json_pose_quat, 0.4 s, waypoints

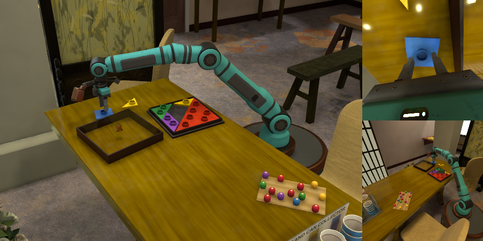R 916 -465 53, -1 0 -100, 7 100 0, 45. Base. Camera 1700 1205 1041, -53 -68 -51, -79 61 0
{"arm": {"position": [0.916, -0.465, 0.053], "rotation": [0.003, -0.035, -0.999, 0.002], "gripper": 0.045}, "base": [0.000, 0.000, 0.000]}

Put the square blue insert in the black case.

{"arm": {"position": [0.918, -0.467, 0.024], "rotation": [0.000, -0.039, -0.999, 0.000]}}
